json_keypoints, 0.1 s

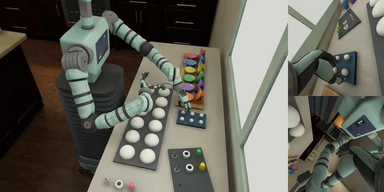R 404 -120 1079, 53 84 -9, -82 53 22, 81, tips 12 -9 103, 18 89 104, 3 88 105. L 585 -137 918, 11 0 -99, -69 72 -7, 41, tips 13 -13 105, 18 -66 105, 3 -66 105. Base. Camera 560 -1071 1811, -16 73 -66, 98 21 -1
{"right": {"points": [340.5, -221.2, 1089.6, 444.9, -146.7, 1067.5, 362.7, -93.0, 1089.6], "thumb": [12.4, -9.4, 103.2], "index": [17.6, 89.2, 103.8], "middle": [3.2, 88.1, 104.9]}, "left": {"points": [571.7, -137.4, 1037.0, 563.7, -115.0, 915.5, 606.0, -158.7, 920.0], "thumb": [12.6, -12.7, 104.7], "index": [17.6, -66.2, 105.0], "middle": [3.0, -66.3, 105.0]}, "base": [0.0, 0.0, 0.000]}

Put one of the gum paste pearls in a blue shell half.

{"right": {"points": [340.6, -220.8, 1089.7, 440.0, -143.1, 1068.9, 367.7, -95.8, 1088.3], "thumb": [12.4, -1.4, 104.2], "index": [17.6, 80.2, 104.8], "middle": [3.2, 77.1, 104.9]}, "left": {"points": [571.7, -136.5, 1016.1, 566.6, -117.5, 894.8, 603.3, -155.1, 898.8], "thumb": [12.6, -17.7, 104.7], "index": [17.6, -61.2, 105.0], "middle": [3.0, -61.3, 105.0]}}
